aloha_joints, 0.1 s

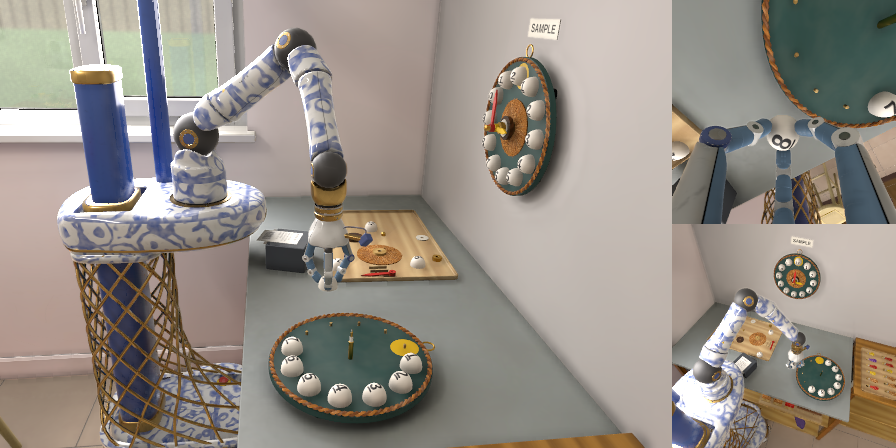R joints 13 46 -44 109 47 43 72, 371 -324 111, 2 -2 -100, -91 -42 -1, 31, tips 0 -24 146, 19 11 146, -22 12 146. Torso joints 582. Base. Camera 259 -1326 660, 11 92 -38, 99 -11 3
[0.222, 0.803, -0.762, 1.901, 0.815, 0.752, 1.256, 0.22, 0.000, -0.024, 0.146, 0.019, 0.011, 0.146, -0.022, 0.012, 0.146, 0.582, 0.000, 0.000, 0.000]

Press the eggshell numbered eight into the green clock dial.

[0.328, 0.837, -0.783, 1.832, 0.816, 0.794, 1.252, 0.11, 0.000, -0.008, 0.138, -0.003, 0.000, 0.134, 0.000, -0.002, 0.134, 0.582, 0.000, 0.000, 0.000]
